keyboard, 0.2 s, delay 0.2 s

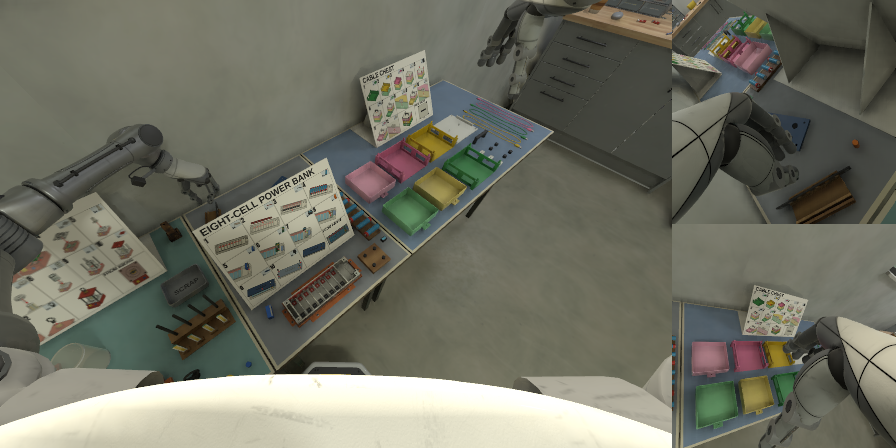R 302 230 497, 0 100 0, 1 0 100, 104, tips 9 -10 133, 25 112 135, 7 113 135, -11 113 131. L -421 621 525, -10 99 -4, -94 -11 -31, 14, tips 16 -35 134, 26 -65 136, 7 -66 135, -11 -43 71. Base. Camera 787, 0 82 57, 100 0 0

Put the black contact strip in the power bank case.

L> a2 f38
